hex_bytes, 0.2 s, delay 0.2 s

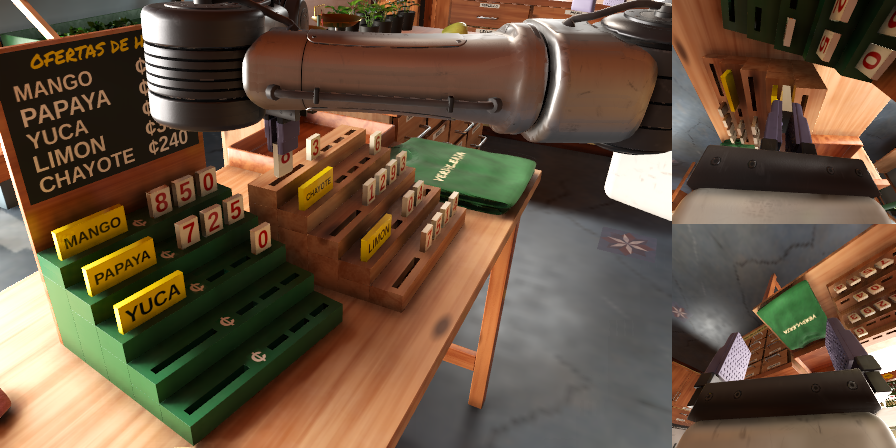R 462 144 1052, 0 100 0, -78 0 -62, 94. L -78 318 815, 0 100 1, -82 0 57, 9. Camera 573, 0 49 87, 100 -1 0

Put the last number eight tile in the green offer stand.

8008018008008008000009E77EC94180E812832FFF
